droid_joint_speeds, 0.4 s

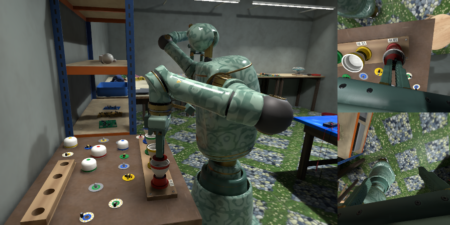R joints 143 19 45 112 1 124 30, 91 -520 337, 0 1 -100, -68 -73 -1, 110. L joints 118 99 -91 127 141 -126 -117, 354 445 127, 0 0 -100, 18 98 0, 9. Torso joints 204. Base. Camera 357 1023 411, -4 -96 -27, -100 4 2

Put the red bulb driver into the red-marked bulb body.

[-0.02, 0.00, 0.01, 0.02, 0.02, -0.01, 0.01, 0.00, 0.24, 0.03, -0.42, 0.02, -0.25, 0.18, -0.13, 0.93, 0.005, 0.000, 0.000, 0.000]
